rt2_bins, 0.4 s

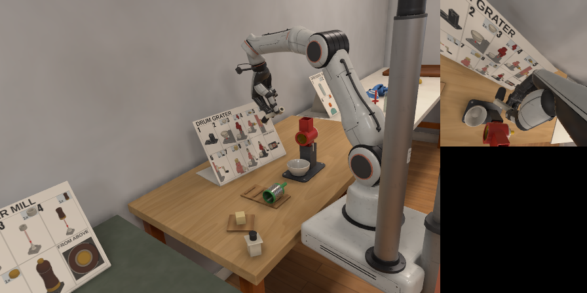R 610 -157 1080, -61 -15 -78, 78 -23 -57, 3, tips 21 51 176, 34 75 178, 12 77 177, -14 61 79, -31 60 72. Base. Camera -344 793 1480, 77 -52 -37, -59 -80 -11

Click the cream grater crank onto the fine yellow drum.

0 116 80 117 105 113 78 255 128 128 128 128 128 128 128 128 128 128 128 128 128 128 128 128 128 128
